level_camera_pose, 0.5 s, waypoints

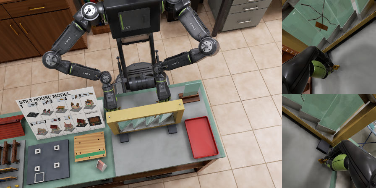R -233 1293 519, 2 99 -10, 15 -11 -98, 0, tips 15 42 125, 21 55 126, 4 52 124, -13 48 121, -28 50 109. L 43 1293 565, 2 99 -11, -17 11 98, 0, tips 14 -40 124, 21 -53 125, 4 -49 125, -13 -47 122, -28 -49 109. Base. Camera 2107, -6 90 43, 100 6 0
R442823380502599490515489402000t500500500i500500500m500500500r500500500l500500500 L511823391502599489483511598000t500500500i500500500m500500500r500500500l500500500 B500500500

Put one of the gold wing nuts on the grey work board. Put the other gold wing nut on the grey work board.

R442828380503599489514489402000t502507498i499494498 L511828391502599488483512598000t502494498i500505498m500501500r500500499
